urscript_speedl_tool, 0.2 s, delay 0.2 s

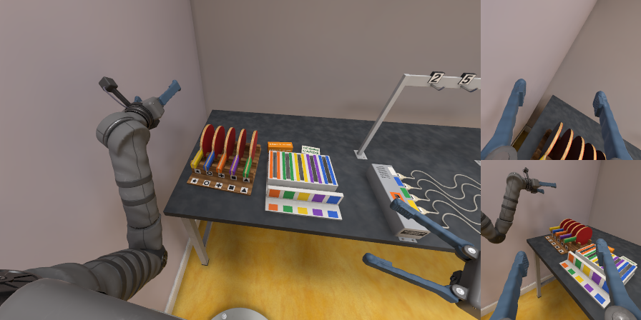R 293 365 166, -70 13 70, 67 -23 71, 124. L -266 264 572, -6 8 99, 94 -34 9, 124. Camera 1430, 0 70 71, 100 0 0

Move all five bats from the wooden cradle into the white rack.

speedl(in_tool([-0.014, 0.032, 0.051, 0.00, -0.13, 0.13]), a=5) # right
rq_move(82) # right
speedl(in_tool([0.000, 0.000, 0.000, 0.00, 0.00, 0.00]), a=5) # left
rq_move(0) # left
